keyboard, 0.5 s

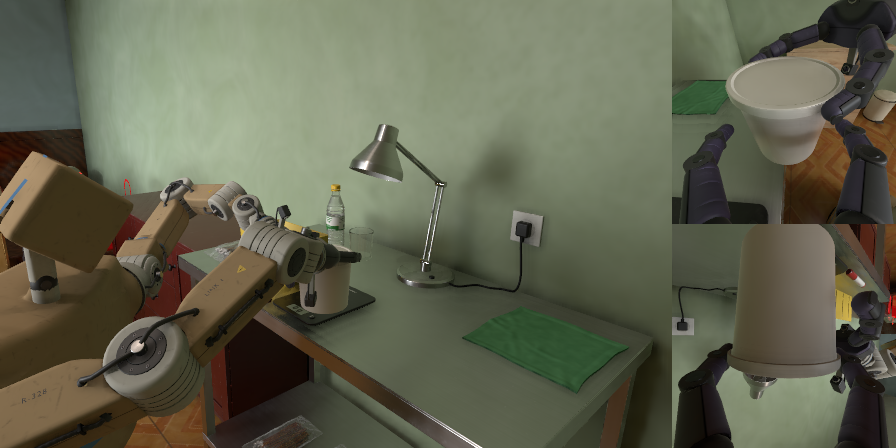R -20 319 886, 15 32 93, -99 0 16, 111, tips 0 -64 147, 0 64 147. L -42 368 915, 67 36 -65, -70 0 -72, 120, tips 0 69 146, 0 -68 147. Camera 535, 0 28 96, 100 -1 0

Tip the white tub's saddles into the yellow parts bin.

R> x15 L> d19 f14 s21 x12 thumb 0 -5 -1 index 0 5 -1
